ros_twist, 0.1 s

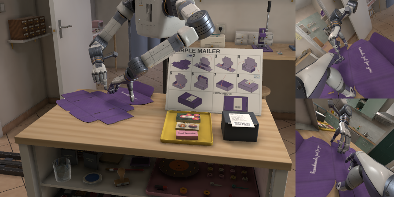R 467 92 42, 3 33 -94, 46 84 30, 49, tips 15 3 125, 15 90 125, 6 44 75, -10 40 66, -21 39 60. L 457 244 42, -8 -21 -98, -20 96 -19, 96, tips 16 12 123, 21 -106 124, 4 -107 125, -13 -107 121, -28 -104 102. Base. Camera 1211 1448 541, -56 -75 -34, -80 60 -1

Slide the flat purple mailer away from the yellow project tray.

right_twist: {linear: {x: 0.000, y: 0.000, z: 0.000}, angular: {x: 0.00, y: 0.00, z: 0.00}}
right_gripper: {position: 0.049}
right_thumb: {thumb_x: 0.000, thumb_y: 0.000, thumb_z: 0.000}
right_index: {index_x: 0.000, index_y: 0.000, index_z: 0.000}
right_middle: {middle_x: 0.000, middle_y: 0.000, middle_z: 0.000}
right_ring: {ring_x: 0.000, ring_y: 0.000, ring_z: 0.000}
right_little: {little_x: 0.000, little_y: 0.000, little_z: 0.000}
left_twist: {linear: {x: -0.001, y: -0.003, z: -0.003}, angular: {x: -0.03, y: 0.00, z: 0.00}}
left_gripper: {position: 0.096}
left_thumb: {thumb_x: 0.000, thumb_y: 0.000, thumb_z: 0.000}
left_index: {index_x: 0.000, index_y: 0.000, index_z: 0.000}
left_middle: {middle_x: 0.000, middle_y: 0.000, middle_z: 0.000}
left_ring: {ring_x: 0.000, ring_y: 0.000, ring_z: 0.000}
left_little: {little_x: 0.000, little_y: 0.000, little_z: 0.000}
cmd_vel: {linear: {x: 0.000, y: 0.000}, angular: {z: 0.00}}
